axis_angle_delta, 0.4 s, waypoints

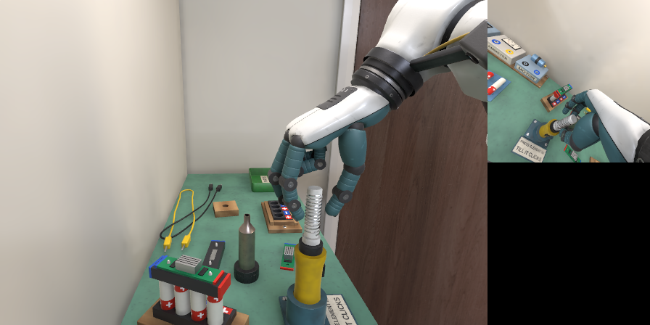R 469 -313 967, 2 -3 -100, 86 -50 3, 27, tips 14 27 124, 26 69 125, 4 68 125, -10 41 57, -22 40 52. Base. Camera 707 -95 1103, -52 -81 -27, -84 54 1

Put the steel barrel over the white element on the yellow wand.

position: 0.1 -0.5 6.0; rotation: 0.01 0.09 1.00 4.8; gripper: 3.7; thumb: 0.0 -0.7 0.0; index: -0.2 0.4 0.0; middle: 0.3 0.5 0.0; ring: 0.0 -0.1 0.6; little: 0.1 -0.1 0.5
base: 0.0 0.0 0.0
